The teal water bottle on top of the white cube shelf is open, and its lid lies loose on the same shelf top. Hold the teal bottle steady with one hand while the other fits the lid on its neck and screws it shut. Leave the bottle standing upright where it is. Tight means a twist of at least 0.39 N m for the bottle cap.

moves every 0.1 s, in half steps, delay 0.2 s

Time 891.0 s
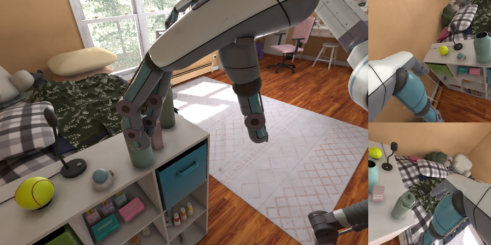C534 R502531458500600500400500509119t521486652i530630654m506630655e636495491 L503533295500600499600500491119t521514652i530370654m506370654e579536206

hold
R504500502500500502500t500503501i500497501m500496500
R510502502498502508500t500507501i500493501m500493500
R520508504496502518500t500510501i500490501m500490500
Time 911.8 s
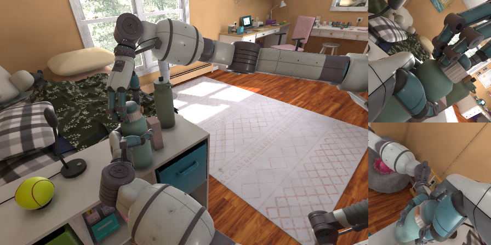C534 R452573382500600500468500405064t521514653i530599654m506597654e557553442 L456598387550517585586500449058t522481652i530402653m506404654e548608271

R500500500500582502500t504534493i499476496m500488498
R500500498500584502500e525472540
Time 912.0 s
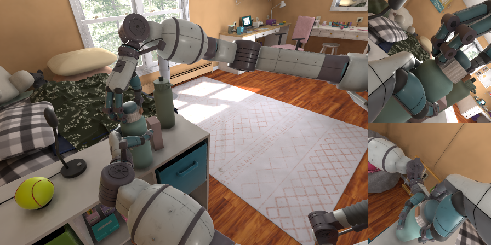C534 R452573382501600501447501415061t520517653i530599654m506598654e560553449 L456598387550517585586500449058t522481652i530402653m506404654e548608271

R500500498500584502500
R500500500500584502500e506476504
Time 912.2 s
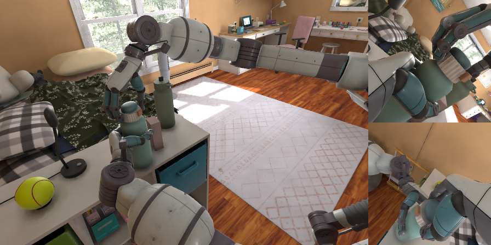C534 R452573382501600501424501434060t521518653i530599654m506598654e563552455 L456598387550517585586500449058t522481652i530402653m506404654e548608271

R498502500500586500500
R498502500502590500500
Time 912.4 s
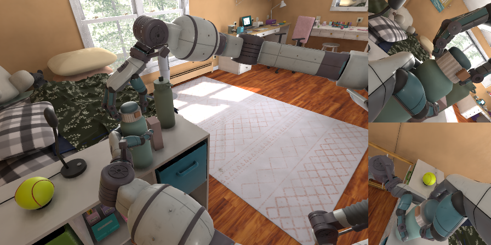C534 R452573382501600500408501461060t521517653i530599654m506597654e565548457 L456598387550517585586500449058t522481652i530402653m506404654e548608271

R498502498502588500500e479468452
R498502498504584500500
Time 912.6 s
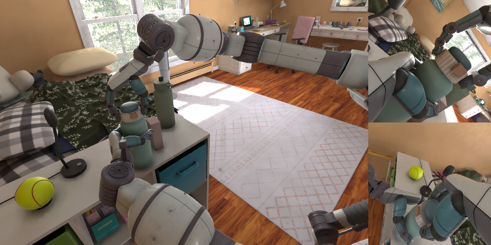C534 R452573382501600499400501492060t521517653i530598654m506597654e564546456 L456598387550517585586500449058t522481652i530402653m506404654e549608271

R498502502504574500500
R498502502504564500500e477484440 Lt501470495i500519498m501514495
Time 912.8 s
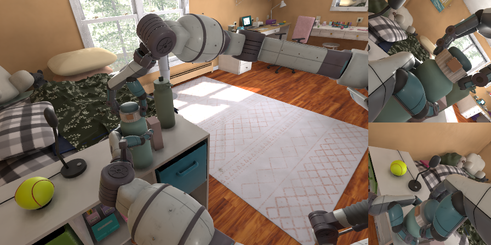C534 R452573382501600499403501524060t521517653i530598654m506597654e563543452 L456598387550517585586500449058t521481652i530402653m506404654e549607272

R500500502502556500500
R500500502504550498500
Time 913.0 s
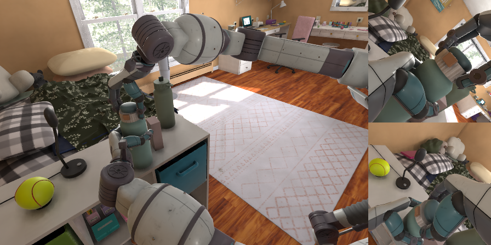C534 R452573382500600499413501550060t520517653i530598654m506597654e560541446 L456598387551517585586500449057t522480652i530402653m506404654e549607272

R498502504504548498500t508535493i498479496e483488444
R498502504502550498500
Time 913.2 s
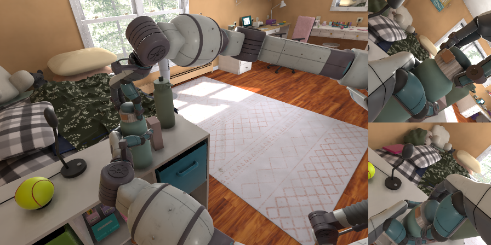C534 R452573382500600499425500567060t518516653i531597655m506597654e558540440 L456598388551517584586500448055t521479652i530402653m506405654e548608272

R500502504502542498500t512536493
R500502504502528500500
